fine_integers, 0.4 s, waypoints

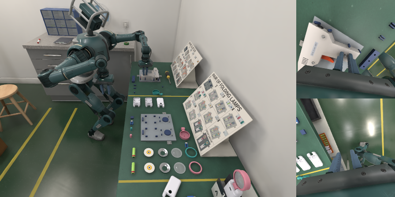R 330 -409 120, 0 1 -100, -98 -19 -1, 29. L 475 21 56, 0 0 -100, -83 -56 0, 15. Base. Camera 761 -1130 695, -17 78 -61, 97 24 4
32991,-40919,11997,-24166,19875,91,2903,47517,2103,5620,-27736,14752,40,1495,0,0,0

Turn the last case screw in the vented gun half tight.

33036,-40942,11986,-24229,19930,40,2903,47468,2046,5673,-30915,5619,38,1495,0,25,-3
